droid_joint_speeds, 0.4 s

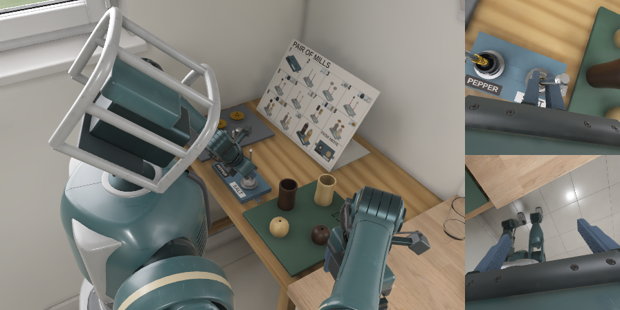R joints -15 130 36 122 -49 82 -133, 333 -250 324, 0 0 -100, 0 -100 0, 110. L joints 74 79 -103 136 -149 71 92, 384 328 69, 51 19 -84, 34 -94 -1, 11. Torso joints 449. Base. Camera 15 -558 977, 25 71 -66, 95 -32 2

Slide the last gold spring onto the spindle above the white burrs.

[0.00, 0.00, 0.00, 0.00, 0.00, 0.00, 0.00, 0.00, -0.04, -0.02, -0.02, -0.02, -0.06, -0.02, 0.03, 1.00, 0.000, 0.000, 0.000, 0.000]
